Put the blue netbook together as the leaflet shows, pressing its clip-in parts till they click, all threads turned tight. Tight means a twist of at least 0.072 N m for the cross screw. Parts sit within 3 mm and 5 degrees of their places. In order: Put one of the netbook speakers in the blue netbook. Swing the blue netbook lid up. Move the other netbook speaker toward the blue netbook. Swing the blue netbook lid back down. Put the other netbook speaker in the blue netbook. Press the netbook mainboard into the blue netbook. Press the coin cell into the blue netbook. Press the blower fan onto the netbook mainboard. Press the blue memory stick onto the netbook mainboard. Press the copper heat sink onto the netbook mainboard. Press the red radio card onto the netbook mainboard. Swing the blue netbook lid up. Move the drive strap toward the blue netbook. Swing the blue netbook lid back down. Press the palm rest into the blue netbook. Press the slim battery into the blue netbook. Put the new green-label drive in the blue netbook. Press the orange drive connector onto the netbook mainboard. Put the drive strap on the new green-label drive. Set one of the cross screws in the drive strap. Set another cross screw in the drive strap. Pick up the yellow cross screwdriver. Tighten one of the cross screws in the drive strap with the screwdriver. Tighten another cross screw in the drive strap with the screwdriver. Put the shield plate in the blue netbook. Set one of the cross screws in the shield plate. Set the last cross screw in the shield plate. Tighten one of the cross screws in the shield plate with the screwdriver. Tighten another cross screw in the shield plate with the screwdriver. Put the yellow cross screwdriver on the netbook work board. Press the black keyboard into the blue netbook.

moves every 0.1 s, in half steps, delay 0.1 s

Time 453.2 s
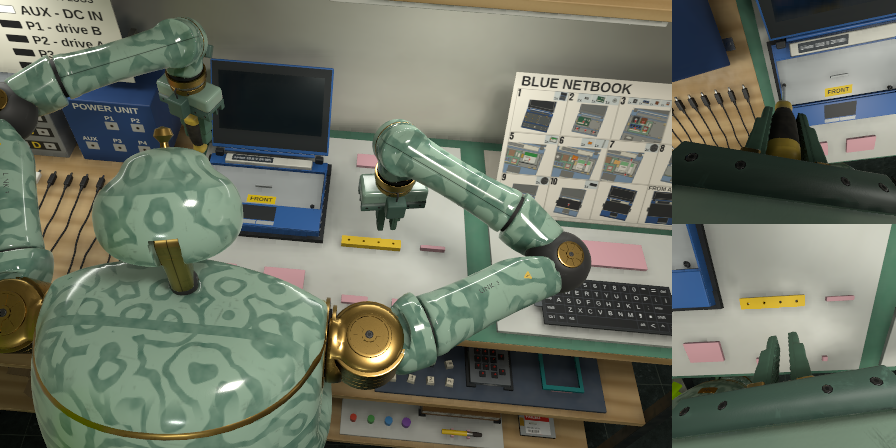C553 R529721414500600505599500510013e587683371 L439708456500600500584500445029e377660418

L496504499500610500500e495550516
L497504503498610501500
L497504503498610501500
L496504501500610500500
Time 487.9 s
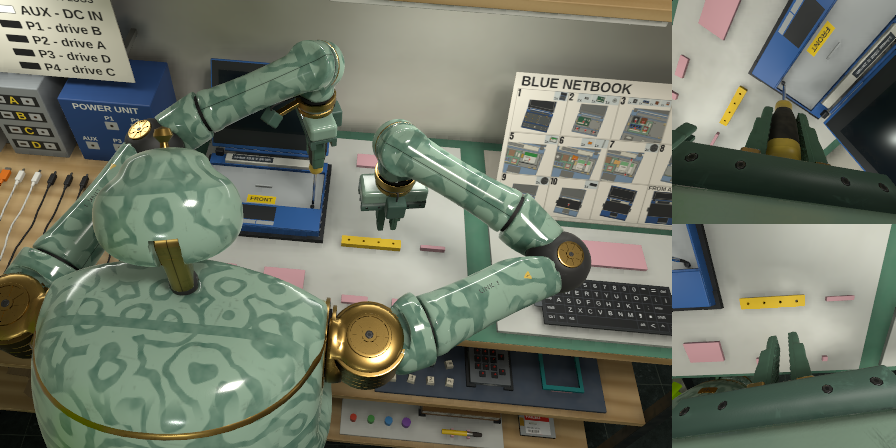C553 R529721414500600505599500510013e587683371 L496707442500600500463500593029e432674416

L494496500501396497500e485468500
L495498497502396499500
L496498499500396500500
L494498500499396498500
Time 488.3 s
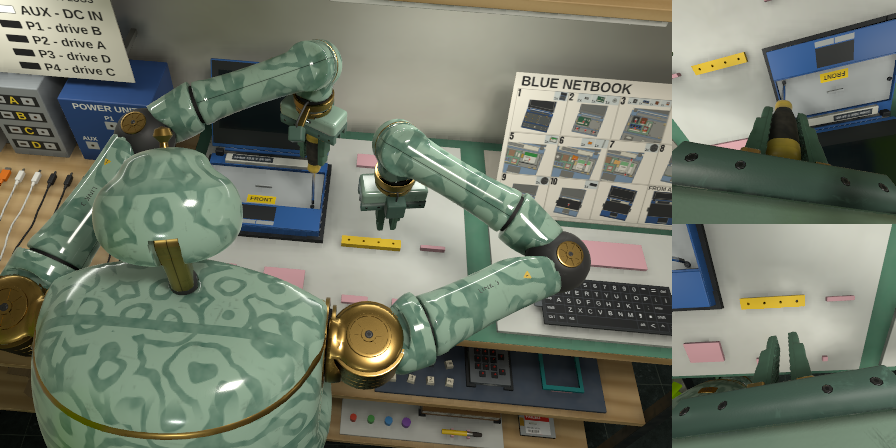C553 R529721414500600505599500510013e587683371 L495707442500600501410500543029e429668415

L494496500499396498500
L492496496499396498500e492488500
L496498495500394500500
L496500495500394500500e496496499
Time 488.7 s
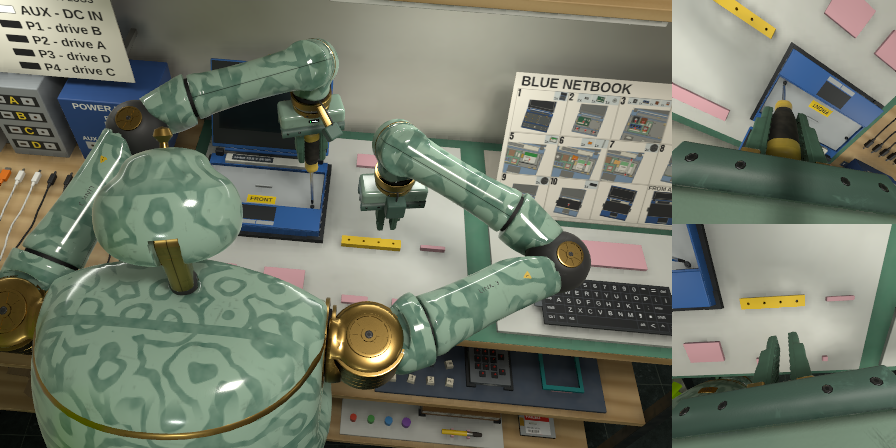C553 R529721414500600505599500510013e587683371 L494707442501600500409501459029e427663414

L498498494500396500500e494500500
L496498495499396498500e494498502
L496498495499394498500e497496499
L500498492500394500500e496496499
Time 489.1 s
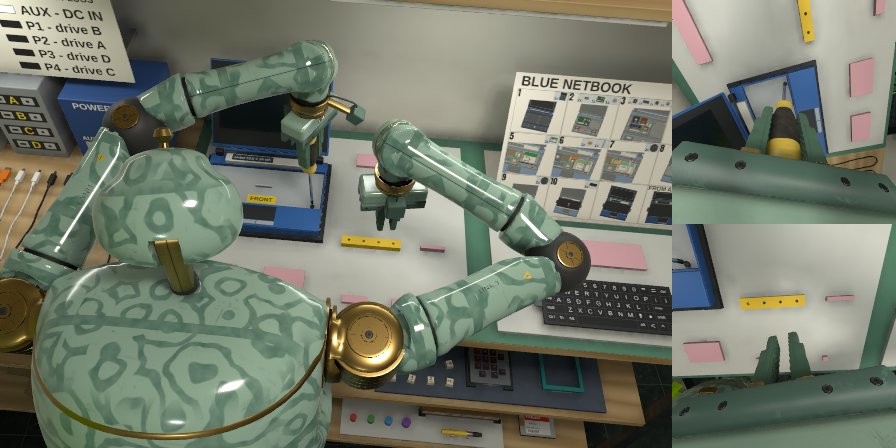C553 R529721414500600505599500510013e587683371 L493707441500600500455500411029e426663415

L501498491500396500500e500498500
L500498494499396498500e500496500
L501498496499394498500e501498502
L503498495499394498500e502500499
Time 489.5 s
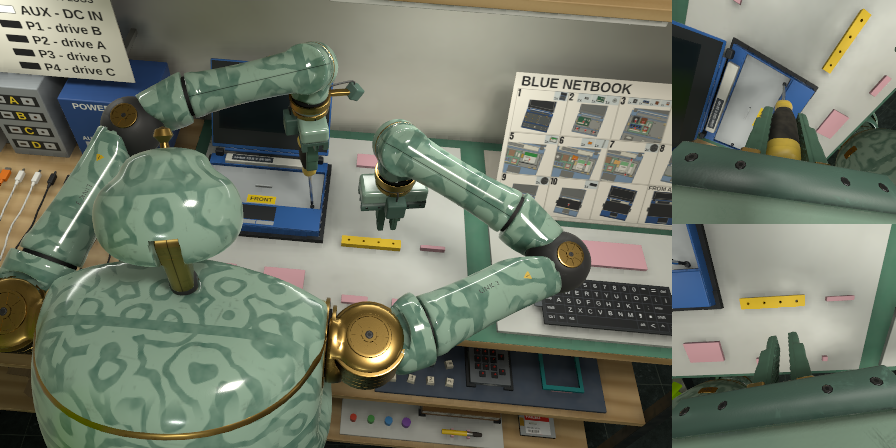C553 R529721414500600505599500510013e587683371 L493707440500600500539500408029e426662415

L506498494500396500500e506502498
L507500496500394500500e506502498
L504498499499394498500e504506499
L502498499499396498500e504502499
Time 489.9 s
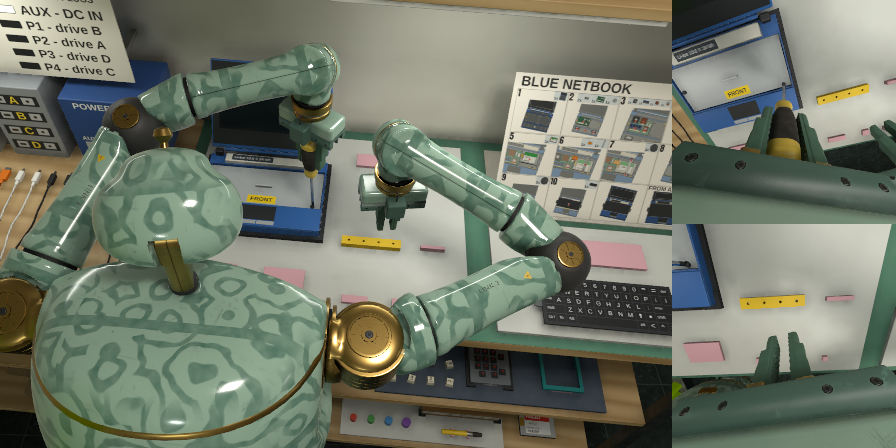C553 R529721414500600505599500510013e587683371 L495707440500600500592500462029e427663414

L504498499500406500500e505504496
L505500496502420499500
L503506497502452499500e503508501
L500508500500488500500
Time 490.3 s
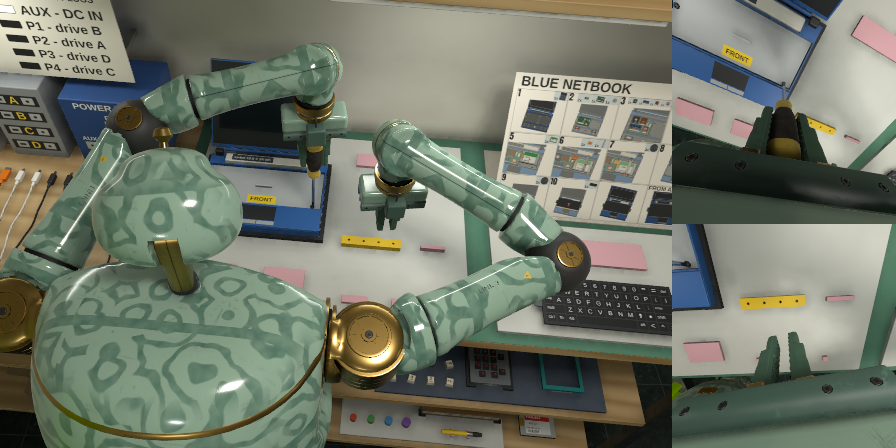C553 R529721414500600505599500510013e587683371 L495707439500600500598500519029e428663414

L497506499500530500500
L496506499500566500500
L494506502498592501500
L494506502499604503500
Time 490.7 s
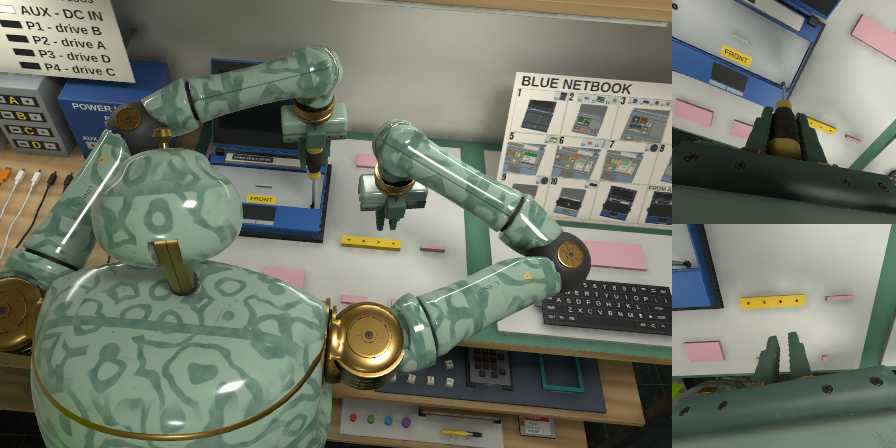C553 R529721414500600505599500510013e587683371 L495708439500600501600500504029e427665415

L494508502501608502500
L495508504501610502500
L491508505500610500500
L495508506501612502500
